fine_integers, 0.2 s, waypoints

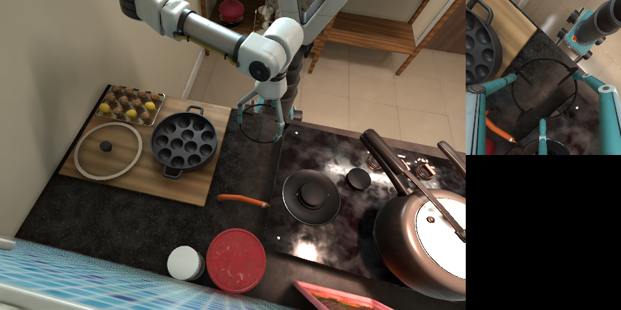R 446 -110 123, 0 0 -100, -12 99 0, 138, tips 0 -73 201, 68 38 201, -66 36 201. Base. Camera 909 -160 759, -46 -4 -89, -13 99 2
44555,-11028,12268,1880,-31317,6,13756,0,-7290,20065,6785,3832,20092,-6553,3590,20107,0,0,0

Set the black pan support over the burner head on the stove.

53700,-3778,12612,1062,-31383,25,12264,0,-5734,20176,4138,2361,20277,-4030,2285,20288,54,-36,6
